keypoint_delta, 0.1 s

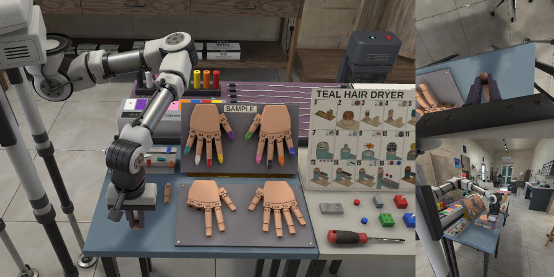R -165 745 567, 1 100 1, -100 1 0, 15. Base. Camera 1665, 1 64 77, 100 -2 0

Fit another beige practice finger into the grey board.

R555495498484501499515501501 B500500500
